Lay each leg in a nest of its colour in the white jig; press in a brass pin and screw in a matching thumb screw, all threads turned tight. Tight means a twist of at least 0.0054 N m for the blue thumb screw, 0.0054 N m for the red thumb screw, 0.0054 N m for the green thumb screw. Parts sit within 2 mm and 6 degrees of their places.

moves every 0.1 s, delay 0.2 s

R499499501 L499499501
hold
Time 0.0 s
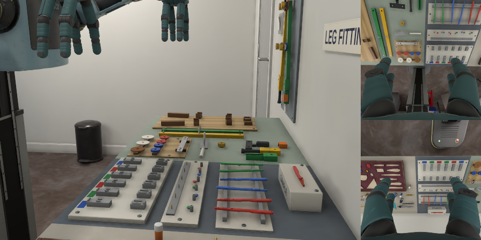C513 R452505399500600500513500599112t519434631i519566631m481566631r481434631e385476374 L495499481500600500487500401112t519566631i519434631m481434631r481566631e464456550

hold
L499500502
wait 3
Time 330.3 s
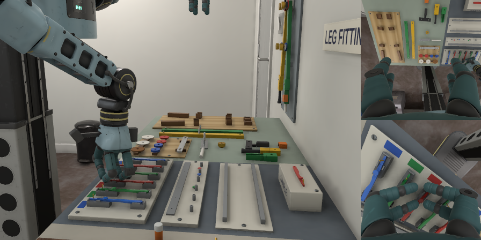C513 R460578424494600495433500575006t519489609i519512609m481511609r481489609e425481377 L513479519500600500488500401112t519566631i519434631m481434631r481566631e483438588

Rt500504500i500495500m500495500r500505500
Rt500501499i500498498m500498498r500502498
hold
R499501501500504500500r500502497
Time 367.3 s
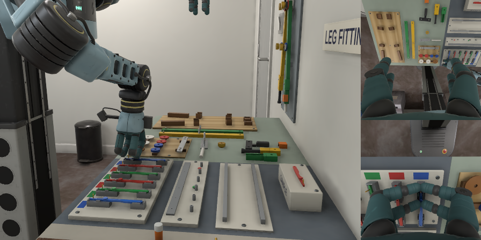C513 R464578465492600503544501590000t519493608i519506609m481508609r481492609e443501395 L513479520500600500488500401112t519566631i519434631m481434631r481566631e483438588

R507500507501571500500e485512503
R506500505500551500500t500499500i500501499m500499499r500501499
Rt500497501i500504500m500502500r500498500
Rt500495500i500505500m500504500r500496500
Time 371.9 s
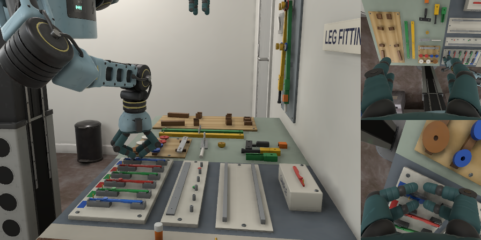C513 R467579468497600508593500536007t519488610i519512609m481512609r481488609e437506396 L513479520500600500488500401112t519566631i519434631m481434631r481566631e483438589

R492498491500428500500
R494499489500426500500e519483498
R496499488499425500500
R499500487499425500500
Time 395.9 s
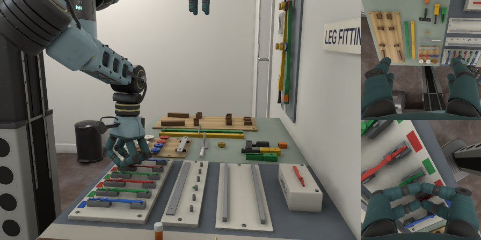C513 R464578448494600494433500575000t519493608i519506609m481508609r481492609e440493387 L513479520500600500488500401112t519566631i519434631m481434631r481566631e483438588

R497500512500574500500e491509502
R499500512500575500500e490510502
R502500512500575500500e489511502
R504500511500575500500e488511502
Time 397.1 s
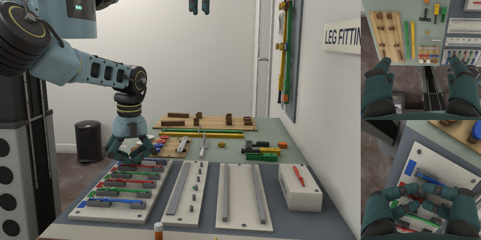C513 R465579456497600508594501533005t519489609i519510609m481511609r481489609e431501388 L513479520500600500488500401112t519566631i519434631m481434631r481566631e483438588

R496498498500475499500i500501500
R492497496500452500500
R491497493500435500500
R492498491500428500500
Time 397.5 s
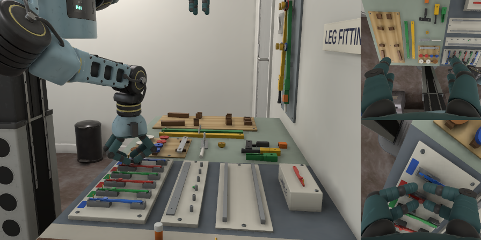C513 R464578455495600507584500554008t519488609i519512609m481512609r481488609e432500388 L512479519500600500488500401112t519566631i519434631m481434631r481566631e483438588

R494499490500426500500
R496499489500425500500
R499500488499425500500e516488499
R501500488499425500500
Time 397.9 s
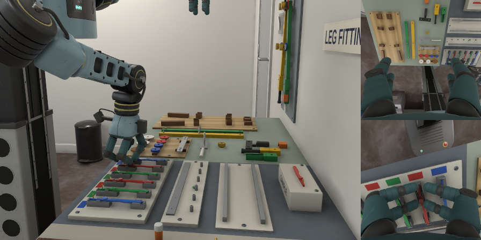C513 R462578452492600502514500599008t519488609i519512609m481512609r481488609e435496387 L513479519500600500488500401112t519566631i519434631m481434631r481566631e483438588

R504501489499425501500
R505502491499429501500
R504502494499450500500
R502501497500473500500
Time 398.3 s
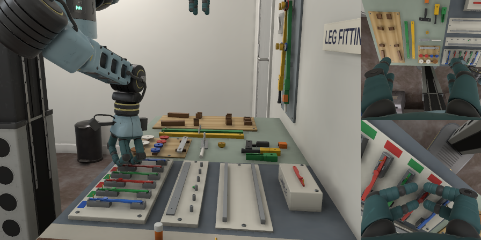C513 R464578448494600493427500568008t519488609i519512609m481512609r481488609e440492387 L513479519500600500488500401112t519566631i519434631m481434631r481566631e483438588

hold
hold
hold
hold
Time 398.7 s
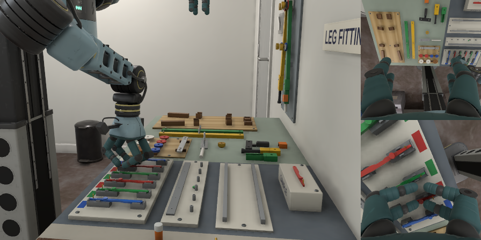C513 R464579447495600493418500557008t519488609i519512609m481512609r481488609e441492387 L513479519500600500488500401112t519566631i519434631m481434631r481566631e483438588

Rt500505500i500495500m500495500r500505500
R499499500
Rt500505500i500495500m500495500r500505500
Rt500505500i500495500m500495500r500505500
Rt500502499i500498499m500498499r500502499
Rt500501498i500498498m500498498r500502498
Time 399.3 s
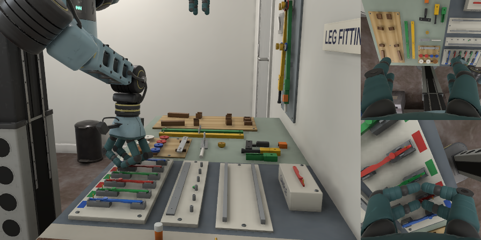C513 R464578447495600493418500557000t519493610i519507610m481508610r481492610e441491387 L513479520500600500488500401112t519566631i519434631m481434631r481566631e483438588

R498500502500513500500
R495500505500537500500
R494500508500558500500
R493500510500569500500
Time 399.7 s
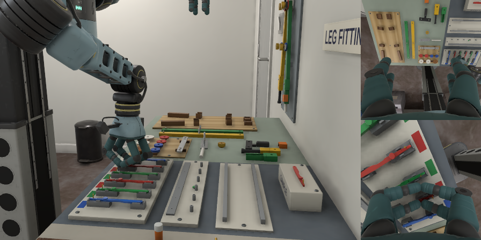C513 R464578447494600493423500563000t519493609i519507609m481508609r481492609e440492387 L513479520500600500488500401112t519566631i519434631m481434631r481566631e483438588

R495500512500573500500e490509501
R497500512500574500500
R501500512500575500500
R503500512500575500500
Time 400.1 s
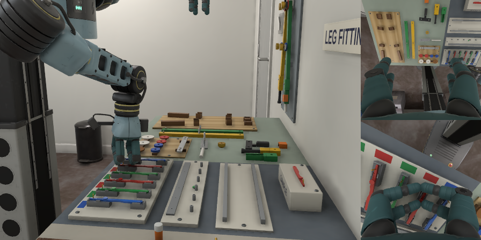C513 R462578451491600499490500600000t519493608i519506609m481508609r481492609e437496387 L512479519500600500488500401112t519566631i519434631m481434631r481566631e483438588

R506500511500575500500
R507500509500575500500
R507500506500562499500i500499499
R504500503500538499500t500498500i500502500m500501499r500499499
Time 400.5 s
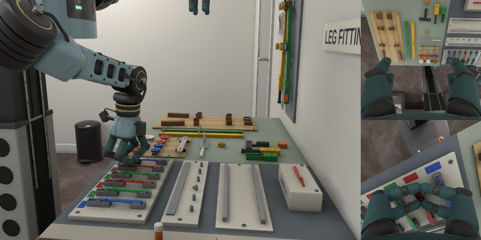C513 R464578455493600506571501571000t519493608i519506609m481508609r481492609e432500388 L513479520500600500488500401112t519566631i519434631m481434631r481566631e483438589

R501500502500517499500t500495501i500505501m500503500r500497500
Rm500504500r500496500
hold
Ri500502500
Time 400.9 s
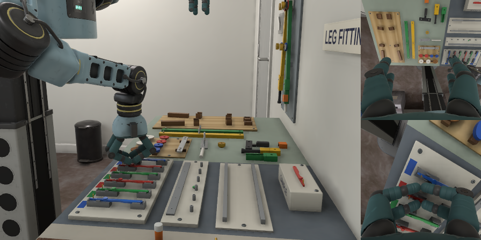C513 R465579456497600508594500533004t519490609i519510609m481510609r481490609e430501389 L513479520500600500488500401112t519566631i519434631m481434631r481566631e483438588

R497498499500487500500
R494497497500463500500e509491497
R492497494500442500500e513488496
R492497492500431500500e514487496
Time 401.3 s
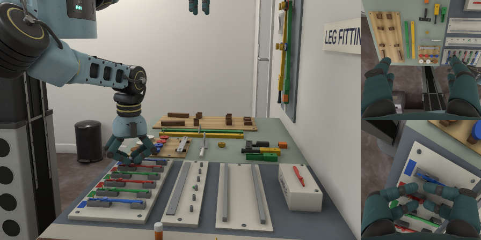C513 R465578456496600507588500547007t519488609i519512609m481512609r481488609e431501388 L513479520500600500488500401112t519566631i519434631m481434631r481566631e483438588

R493498490500427501500e513488497
R494499489500426501500e513489498
R497500488500425501500e513489499
R500500488499425500500e513490500
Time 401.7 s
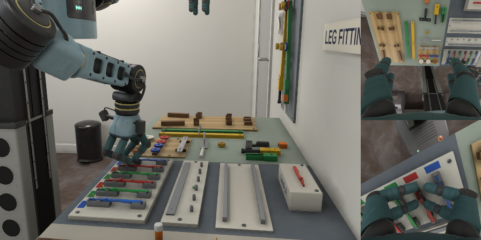C513 R463577453492600503536500593007t519488609i519512609m481512609r481488609e435496387 L513479519500600500488500401112t519566631i519434631m481434631r481566631e483438588

R503501489499425500500e514490501
R505502490499425500500
R505502492500438501500t500505500i500495500m500495500r500505500
R503501495500462500500
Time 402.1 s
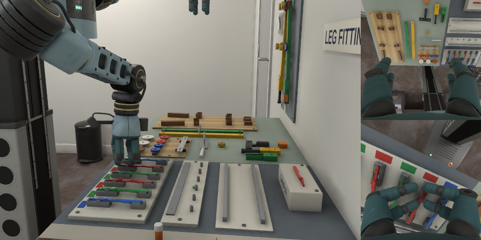C513 R463578448493600495441500581007t519488609i519512609m481512609r481488609e440493387 L513479519500600500488500401112t519566631i519434631m481434631r481566631e483438588

R501500498500483500500t500505500i500495500m500495500r500505500
Rt500504500i500495500m500495500r500505500
Rt500501499i500498499m500498499r500502499
Rt500501498i500498498m500498498r500502498
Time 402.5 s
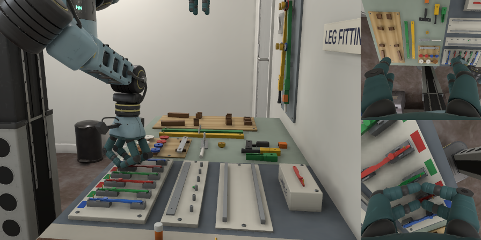C513 R464578447495600493418500557000t519493610i519508609m481508609r481492609e441491387 L513479519500600500488500401112t519566631i519434631m481434631r481566631e483438589

R497500502500513500500
R495500505500537500500
R493500508500558500500
R493500510500570500500
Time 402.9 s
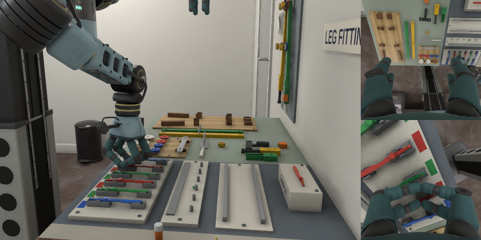C513 R464578447494600493422500563000t519494609i519507609m481508609r481492609e440492387 L513479520500600500488500401112t519566631i519434631m481434631r481566631e483438588

R495500512500573500500
R498500512500574500500e490510502
R501500512500575500500e491509502
R503500512500575500500
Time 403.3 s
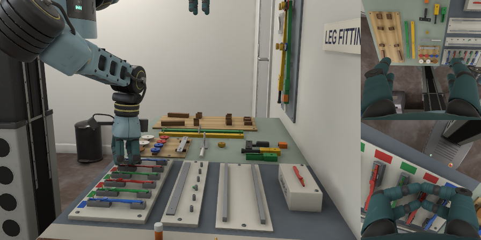C513 R462578451491600499491500600000t519494609i519507609m481508609r481492609e436496387 L512479519500600500488500401112t519566631i519434631m481434631r481566631e483438588

R505500511500575500500
R507500509500575500500
R507500506500562499500i500499499
R504500503500538499500t500498500i500502499m500501499r500499499
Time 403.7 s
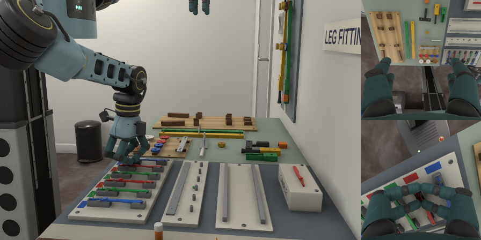C513 R464578455494600506578501562000t519494609i519507609m481508609r481492609e432500388 L513479520500600500488500401112t519566631i519434631m481434631r481566631e483438588

R501500502501517499500t500495500i500504500m500503500r500497500
Ri500505500m500504500r500496500
Rt500496501i500504501
R499499500500500500500
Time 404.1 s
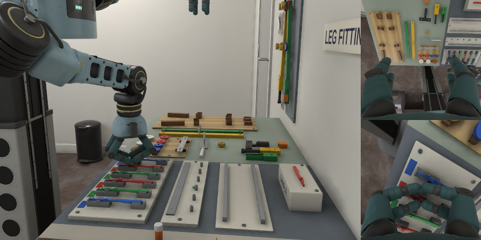C513 R465579456497600508594500533002t519491609i519509608m481509609r481491609e430501388 L513479520500600500488500401112t519566631i519434631m481434631r481566631e483438588

R497499499500487500500
R494498497499463500500
R492497494499442500500
R492497492500430500500e515487497
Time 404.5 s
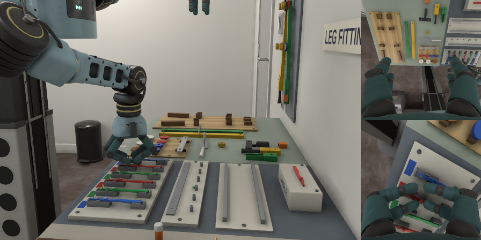C513 R465578456497600508592500540008t519488609i519512609m481512609r481488609e431501388 L513479519500600500488500401112t519566631i519434631m481434631r481566631e483438588

R493498490500427501500
R495498489500426501500
R497499488500425500500
R500500488500425500500
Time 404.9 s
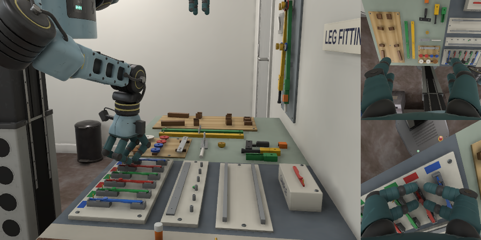C513 R462578452492600502525500597008t519488609i519512609m481512609r481488609e435496387 L513479519500600500488500401112t519566631i519434631m481434631r481566631e483438588

R502501489500425500500
R505502490499425500500
R505502492499438500500
R504501495499462500500
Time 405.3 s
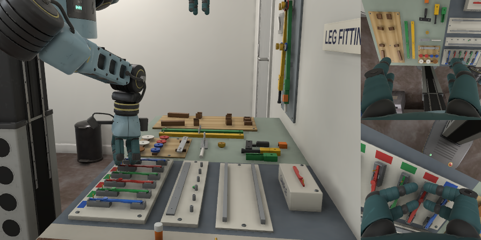C513 R463578449493600496451500587008t519488609i519512609m481512609r481488609e439493387 L512479519500600500488500401112t519566631i519434631m481434631r481566631e483438588

hold
R500500500500495500500
hold
hold
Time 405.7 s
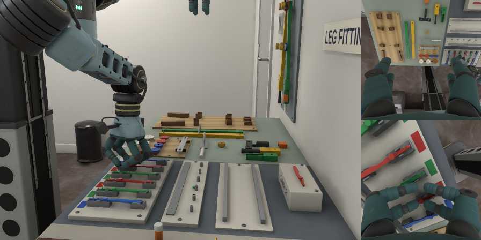C513 R464578447495600493418500557008t519488609i519512609m481512609r481488609e440492387 L513479519500600500488500401112t519566631i519434631m481434631r481566631e483438589

hold
R499499501t500505500i500495500m500495500r500505500
hold
Rt500505500i500495500r500505500
R498499501500504500500t500505500i500495500m500495500r500505500e503498500
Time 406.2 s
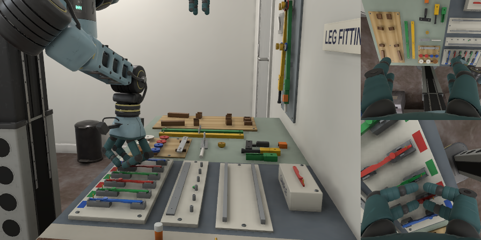C513 R464578447495600493418500557000t519492610i519508609m481509609r481492609e440492387 L513479519500600500488500401112t519566631i519434631m481434631r481566631e483438589

R496499503500525500500t500501499i500498499m500499499r500501499
R494500506500548500500t500501498i500498498m500498498r500502498
R493500509500565500500
R494500511500572500500
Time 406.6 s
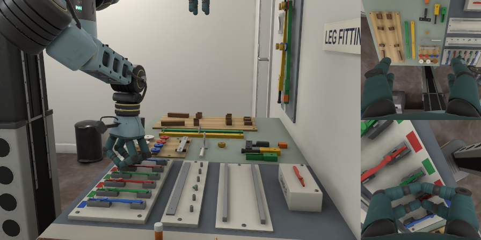C513 R463578448493600494434500575000t519493609i519507609m481508609r481492609e440492387 L513479520500600500488500401112t519566631i519434631m481434631r481566631e483438588

R496500512500574500500
R499500512500575500500
R502500512500575500500e490510502
R504500511500575500500e490509502
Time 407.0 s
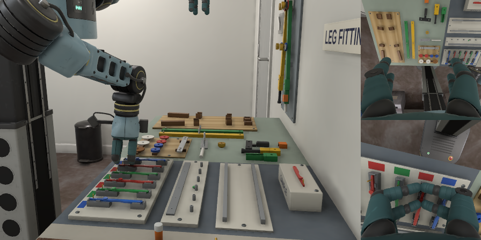C513 R462578452491600502524500597000t519493609i519507609m481508609r481492609e436497387 L513479519500600500488500401112t519566631i519434631m481434631r481566631e483438588

R507500510500575500500
R508500508500571499500i500499499
R506500505500550499500t500499500i500500499m500499499r500501499
R503500503500527499500t500497500i500503500m500502500r500498500
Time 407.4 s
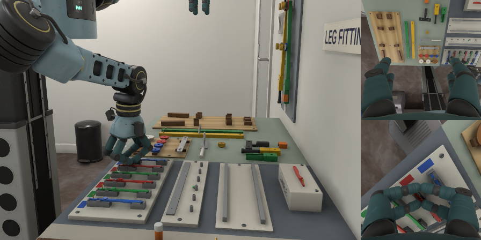C513 R465578456496600507589501546000t519493609i519507608m481508609r481493609e432500388 L513479519500600500488500401112t519566631i519434631m481434631r481566631e483438588

Rt500495500i500505500m500504500r500496500
Rr500495500
Rr500497500
R498499500500496500500
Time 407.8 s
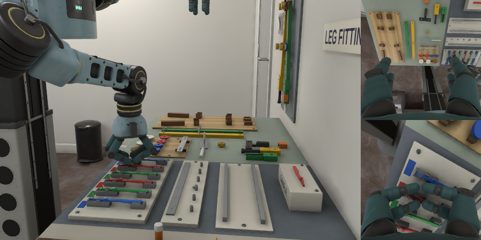C513 R466579456497600508595500533006t519489609i519511608m481511609r481489609e431501388 L513479520500600500488500401112t519566631i519434631m481434631r481566631e483438588

R495498498500475500500
R492497496500452500500
R491497493500435500500
R491498491500428501500
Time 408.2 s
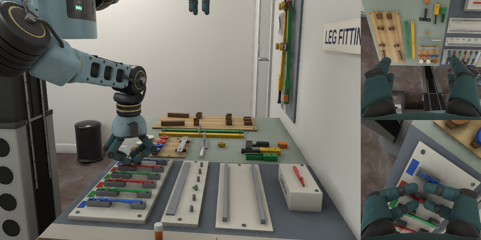C513 R464578455495600507578500562007t519488609i519512608m481512609r481488609e432500388 L513479519500600500488500401112t519566631i519434631m481434631r481566631e483438588

R494498489500426501500e514487497
R496499488500425501500e515487498
R499500488500425500500e515487499
R501501488500425500500
